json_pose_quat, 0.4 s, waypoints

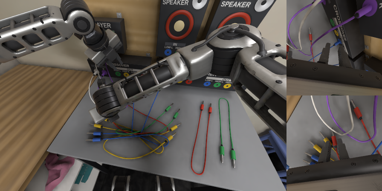R 366 144 843, 37 28 -88, 60 -80 -1, 20. L 514 108 982, 41 -21 -89, 59 -68 43, 23. Base. Head 0 49. Camera 118 0 1243, 66 0 -75, 0 -100 0
{"right": {"position": [0.366, 0.144, 0.843], "rotation": [0.079, -0.921, -0.305, -0.228], "gripper": 0.020}, "left": {"position": [0.514, 0.108, 0.982], "rotation": [0.178, 0.903, 0.359, 0.154], "gripper": 0.023}, "base": [0.000, 0.000, 0.000], "head": [-0.001, 0.855]}

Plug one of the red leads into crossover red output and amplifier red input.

{"right": {"position": [0.372, 0.149, 0.842], "rotation": [0.076, -0.922, -0.309, -0.220]}, "left": {"position": [0.513, 0.108, 0.983], "rotation": [0.178, 0.903, 0.359, 0.155]}}
